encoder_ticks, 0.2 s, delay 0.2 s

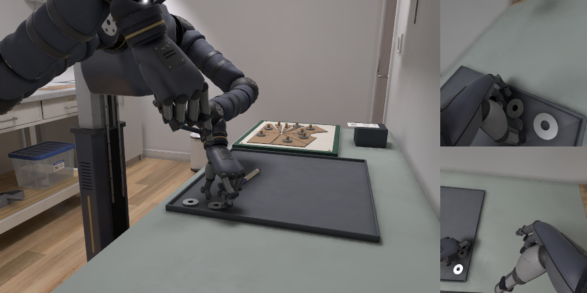R joints 10 68 19 100 84 -101 35, 426 -456 255, -26 48 -84, 88 -23 -41, 72, tips 15 -12 123, 15 106 124, 6 44 75, -10 40 66, -21 39 60. L joints 56 -7 -93 83 27 -62 69, 400 -246 15, -10 -14 -99, -82 57 0, 31, tips 16 -15 108, 16 -79 108, 7 -44 74, -10 -40 66, -21 -39 59. Torso joints 714. Base. Camera 687 -977 363, -34 90 -26, 94 35 0
2164,2818,2261,3189,3001,899,2442,72,15,-12,123,15,106,124,6,44,75,-10,40,66,-21,39,60,2681,1964,986,2992,2352,1348,2829,31,16,-15,108,16,-79,108,7,-44,74,-10,-40,66,-21,-39,59,714,0,0,2048

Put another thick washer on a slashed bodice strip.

2166,2819,2259,3188,3001,900,2441,72,15,-12,123,15,106,124,6,43,75,-10,40,66,-21,39,60,2640,1963,1009,2972,2323,1354,2798,31,16,-15,108,16,-78,108,7,-44,74,-10,-40,65,-21,-39,59,714,0,0,2048
